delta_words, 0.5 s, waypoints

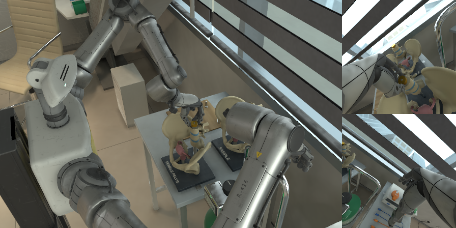R 218 652 555, 0 100 0, 93 0 37, 104, tips 9 -10 133, 25 112 135, 7 113 135, -11 113 131. L 28 871 997, 5 100 3, -89 6 -45, 15, tips 16 -33 134, 26 -70 136, 6 -60 133, -11 -47 60. Base. Camera 1117, -4 64 77, 100 7 0

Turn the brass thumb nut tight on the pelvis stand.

R right 1 down 1 near 1 tipaway 0 L right 3 up 1 near 5 tipaway 0 open 15t499508500i500494499m500487501r500501503 B500500500
